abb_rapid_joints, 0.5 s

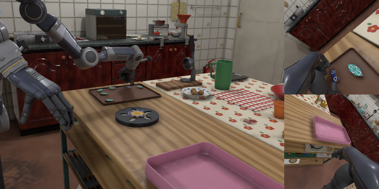R joints 37 16 7 129 26 -115 -27, 352 -344 211, 0 0 -100, 100 0 0, 96, tips 15 -12 123, 21 106 124, 4 106 125, -13 107 122, -28 104 102. L joints 28 49 27 39 -56 -78 81, 437 627 28, 0 0 -100, 51 -86 0, 27, tips 16 -17 107, 16 -76 107, 6 -44 74, -10 -40 66, -21 -39 60. Torso joints 583. Base. Camera 635 -970 497, -7 95 -31, 100 8 2
T_ROB_R: MoveAbsJ [37.4,16.2,7.1,129.5,25.7,-115.2,-27.2], vmax, fine, tool0;
T_ROB_R: g_MoveTo 96.0;
T_ROB_R: Set_thumb [14.9,-12.0,123.1];
T_ROB_R: Set_index [21.1,105.6,124.2];
T_ROB_R: Set_middle [3.9,106.3,125.3];
T_ROB_R: Set_ring [-12.5,106.7,121.6];
T_ROB_R: Set_little [-28.2,104.3,102.2];
T_ROB_L: MoveAbsJ [28.5,48.9,26.7,39.4,-56.3,-77.7,81.3], vmax, fine, tool0;
T_ROB_L: g_MoveTo 27.3;
T_ROB_L: Set_thumb [15.7,-17.3,106.8];
T_ROB_L: Set_index [16.4,-75.6,107.5];
T_ROB_L: Set_middle [6.3,-43.7,74.2];
T_ROB_L: Set_ring [-10.1,-40.0,66.0];
T_ROB_L: Set_little [-21.5,-38.8,59.5];
Set_torso [583.3];
Set_base [0.0,0.0,0.0];

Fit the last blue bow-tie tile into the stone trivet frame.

T_ROB_L: MoveAbsJ [29.1,49.6,26.5,37.5,-56.9,-77.4,83.5], vmax, fine, tool0;
T_ROB_L: Set_thumb [15.6,-17.3,106.8];
T_ROB_L: Set_index [16.5,-75.4,107.4];
T_ROB_L: Set_middle [6.3,-43.7,73.4];
T_ROB_L: Set_ring [-10.2,-40.0,65.6];
T_ROB_L: Set_little [-21.2,-38.8,59.5];
Set_base [-0.2,0.0,0.0];
